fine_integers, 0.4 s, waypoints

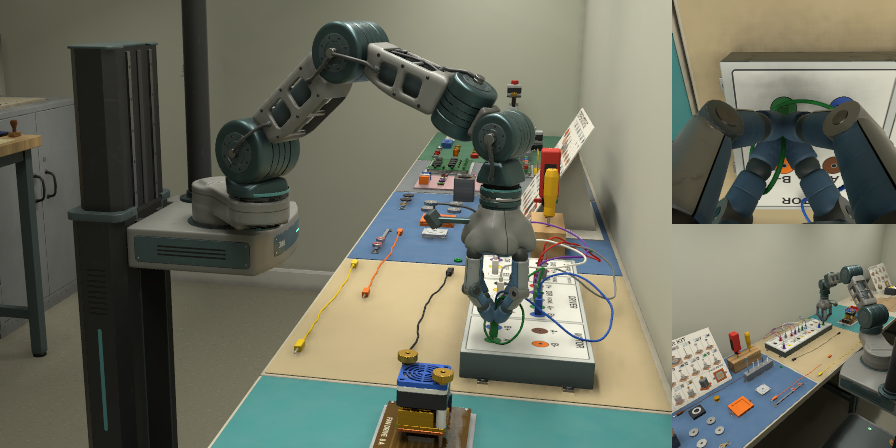R 592 -322 90, 0 0 -100, 71 71 0, 1, tips 0 -10 156, 9 0 156, 0 9 157, -12 0 157. Base. Camera 617 -1551 525, -21 95 -24, 98 22 1
59172,-32179,9018,11979,28998,-44,58,0,-1022,15646,906,0,15618,0,936,15659,-1156,0,15702,0,0,0

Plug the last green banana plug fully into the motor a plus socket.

59136,-32244,8104,11973,28972,-33,71,0,92,15058,-708,0,14613,0,-874,14568,658,0,14600,-1,-1,1
